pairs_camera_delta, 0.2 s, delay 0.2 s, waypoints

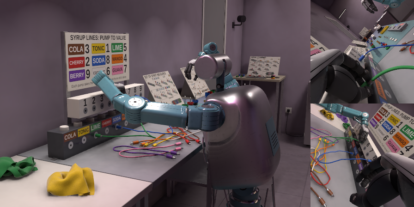R 222 -153 2135, -16 99 6, -87 -11 -47, 25, tips 15 27 125, 24 66 125, 6 67 125. L -180 -11 1870, 10 81 57, -41 56 -72, 9, tips 15 -34 124, 24 -58 125, 7 -59 125. Base. Camera 520, 0 -98 -18

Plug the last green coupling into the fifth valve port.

R: position x=+0 y=+0 z=+0 rotation rx=+0.0 ry=-0.4 rz=-0.1 grip=+1 thumb thumb_x=+0 thumb_y=-1 thumb_z=-1 index index_x=+0 index_y=+0 index_z=+0 middle middle_x=+0 middle_y=+0 middle_z=+0 | L: position x=-3 y=-1 z=+0 rotation rx=-0.5 ry=+0.7 rz=-0.9 grip=-9 thumb thumb_x=+3 thumb_y=-25 thumb_z=-11 index index_x=-3 index_y=+15 index_z=-6 middle middle_x=-1 middle_y=+14 middle_z=-6 | base forward=+0 left=+0 turn_left=+0.0
